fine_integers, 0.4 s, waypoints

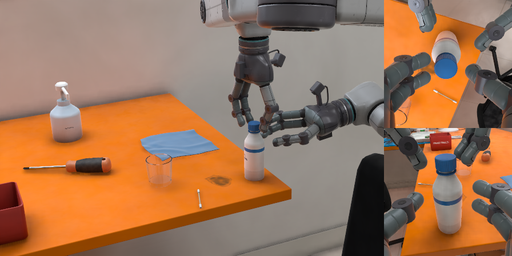R 426 433 92, 11 98 -17, 99 -11 0, 54, tips 0 -36 146, 12 35 146, -12 35 146. L 427 476 131, 0 -1 -100, -97 -22 0, 38, tips 0 28 145, 12 -27 147, -12 -27 146. Camera -586 1021 578, 86 -35 -37, -39 -92 -4
42645,43329,9221,-14190,-12761,-11998,5358,0,-3595,14565,1152,3473,14645,-1151,3473,14645,42697,47650,13107,24510,-19548,28,3794,0,2807,14538,1151,-2686,14677,-1152,-2708,14636

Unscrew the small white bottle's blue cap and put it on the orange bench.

43066,46403,6421,-14214,-12829,-11881,5368,0,-3639,14581,1152,3554,14675,-1151,3554,14675,42746,47728,13154,24627,-19398,-50,3837,0,2875,14527,1152,-2702,14675,-1152,-2803,14628
